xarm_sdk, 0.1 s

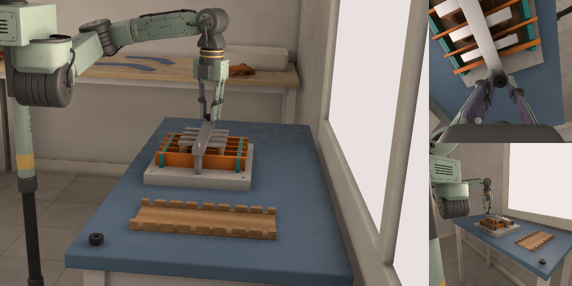R 589 248 115, 0 0 -100, -94 35 0, 24. Base. Camera 728 -1208 468, -8 95 -29, 99 9 4
arm.set_servo_cartesian([588.9, 247.6, 114.6, -180.0, -0.1, -110.3])
arm.set_gripper_position(170)
base.move(0.0, 0.0, 0.0)

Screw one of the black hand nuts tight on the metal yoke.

arm.set_servo_cartesian([589.2, 247.5, 114.8, -180.0, -0.1, -121.8])
arm.set_gripper_position(85)
base.move(0.1, 0.0, 0.0)
